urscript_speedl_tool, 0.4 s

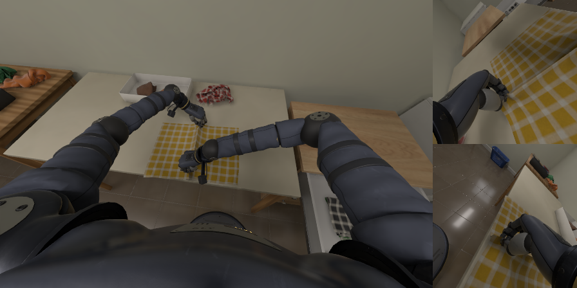R -119 626 246, -1 100 0, -99 -1 14, 0, tips 16 47 121, 20 59 125, 4 55 124, -13 54 122, -27 55 110. L -99 622 508, -2 100 0, -99 -2 12, 0, tips 11 -51 120, 18 -59 126, 3 -58 125, -13 -52 122, -27 -54 109. Base. Head 8 58. Camera 1461, 0 85 53, 100 0 0

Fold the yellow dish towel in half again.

speedl(in_tool([0.012, 0.014, -0.097, -0.06, 0.00, -0.09]), a=5) # right
rq_move(255) # right
set_thumb([0.001, 0.003, -0.001]) # right
set_index([0.000, -0.003, -0.002]) # right
set_middle([0.001, -0.003, -0.001]) # right
set_ring([0.000, 0.000, 0.000]) # right
set_little([0.000, -0.002, 0.000]) # right
speedl(in_tool([0.002, 0.003, -0.092, -0.07, 0.01, -0.05]), a=5) # left
rq_move(255) # left
set_thumb([0.000, 0.000, 0.000]) # left
set_index([0.000, 0.000, 0.000]) # left
set_middle([0.000, 0.000, 0.000]) # left
set_ring([0.000, 0.000, 0.000]) # left
set_little([0.000, 0.000, 0.000]) # left
set_base([0.000, 0.000, 0.000])
set_head([0.00, 0.00])
